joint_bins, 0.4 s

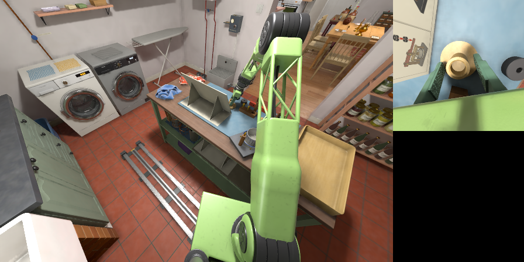R joints -6 52 89 22 39 -102, 954 146 55, 0 24 -97, 100 0 0, 62. Torso joints 671. Base. Camera 14 213 766, 61 15 -78, 24 -97 0

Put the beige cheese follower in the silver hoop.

128 128 128 128 128 128 80 128 128 128 128
